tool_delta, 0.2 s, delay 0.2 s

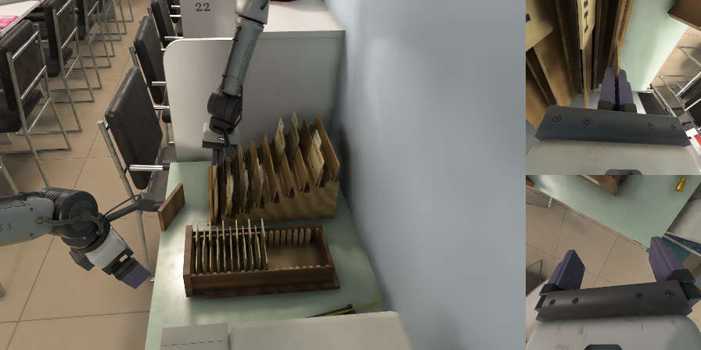R -243 582 496, 29 92 26, 66 0 -75, 94. L -122 680 957, -18 98 -1, -98 -18 -10, 3. Base. Camera 780, 1 61 79, 100 -1 0

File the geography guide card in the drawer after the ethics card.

R500500500 L502502466500500500497 B500500500
